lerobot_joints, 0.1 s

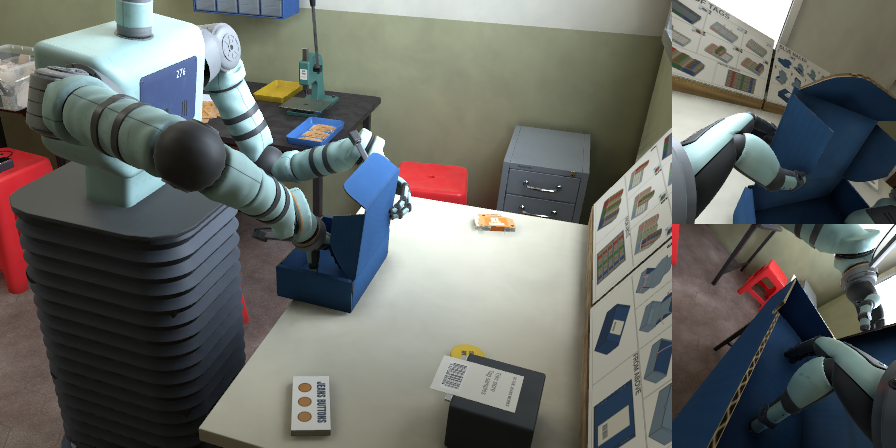R joints 93 43 -112 109 39 -24 53, 437 -21 792, 17 -1 -99, 23 97 3, 81, tips 13 -11 103, 18 90 104, 4 90 105. L joints 21 14 -3 106 80 -65 53, 513 77 903, 0 -94 -34, -100 1 0, 31, tips 13 -12 104, 17 -55 104, 4 -56 104. Torso joints 221. Base. Camera 802 -1000 1462, -30 83 -47, 94 35 2
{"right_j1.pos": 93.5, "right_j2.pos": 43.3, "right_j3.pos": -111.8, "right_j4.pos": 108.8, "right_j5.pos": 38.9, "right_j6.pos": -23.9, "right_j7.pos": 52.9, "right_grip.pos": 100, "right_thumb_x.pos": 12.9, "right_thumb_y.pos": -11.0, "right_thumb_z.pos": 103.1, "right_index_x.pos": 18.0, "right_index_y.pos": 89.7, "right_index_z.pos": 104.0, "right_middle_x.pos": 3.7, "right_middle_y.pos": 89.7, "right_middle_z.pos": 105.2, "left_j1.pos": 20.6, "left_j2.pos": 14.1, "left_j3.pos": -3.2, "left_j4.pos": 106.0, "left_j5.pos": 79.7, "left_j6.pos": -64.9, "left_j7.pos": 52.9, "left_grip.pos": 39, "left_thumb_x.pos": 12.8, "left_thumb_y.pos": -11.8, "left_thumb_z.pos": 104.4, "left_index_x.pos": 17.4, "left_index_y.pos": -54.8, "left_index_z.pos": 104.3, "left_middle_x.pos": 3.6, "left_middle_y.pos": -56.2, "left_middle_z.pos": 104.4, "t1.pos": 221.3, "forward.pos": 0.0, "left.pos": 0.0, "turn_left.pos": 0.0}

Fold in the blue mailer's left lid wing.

{"right_j1.pos": 92.1, "right_j2.pos": 42.5, "right_j3.pos": -112.1, "right_j4.pos": 107.2, "right_j5.pos": 38.2, "right_j6.pos": -22.9, "right_j7.pos": 52.3, "right_grip.pos": 91, "right_thumb_x.pos": 19.7, "right_thumb_y.pos": -3.2, "right_thumb_z.pos": 105.9, "right_index_x.pos": 18.0, "right_index_y.pos": 89.6, "right_index_z.pos": 104.0, "right_middle_x.pos": 5.7, "right_middle_y.pos": 93.7, "right_middle_z.pos": 105.2, "left_j1.pos": 20.9, "left_j2.pos": 14.0, "left_j3.pos": -3.3, "left_j4.pos": 105.8, "left_j5.pos": 79.5, "left_j6.pos": -64.8, "left_j7.pos": 53.1, "left_grip.pos": 16, "left_thumb_x.pos": 12.9, "left_thumb_y.pos": -17.9, "left_thumb_z.pos": 103.5, "left_index_x.pos": 17.4, "left_index_y.pos": -50.8, "left_index_z.pos": 104.3, "left_middle_x.pos": 3.6, "left_middle_y.pos": -53.2, "left_middle_z.pos": 104.5, "t1.pos": 220.4, "forward.pos": 0.0, "left.pos": 0.1, "turn_left.pos": 0.0}
